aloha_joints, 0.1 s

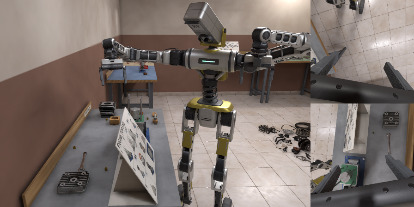R joints 94 76 -75 88 -76 87 -31, 475 -406 1143, 29 30 -91, 71 -71 -1, 108. L joints 144 64 -119 120 -61 98 -128, 331 269 1183, 0 0 -100, 0 100 0, 110. Torso joints 479. Base. Camera 1483 308 1431, -86 -41 -32, -43 90 0
[2.516, 1.122, -2.075, 2.100, -1.061, 1.703, -2.232, 1.00, 1.633, 1.323, -1.316, 1.527, -1.330, 1.518, -0.542, 0.98, 0.479, 0.000, 0.000, 0.000]

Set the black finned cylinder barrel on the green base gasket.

[2.514, 1.117, -2.074, 2.099, -1.061, 1.700, -2.230, 1.00, 1.632, 1.322, -1.316, 1.526, -1.329, 1.518, -0.543, 0.98, 0.479, 0.010, -0.001, -0.111]
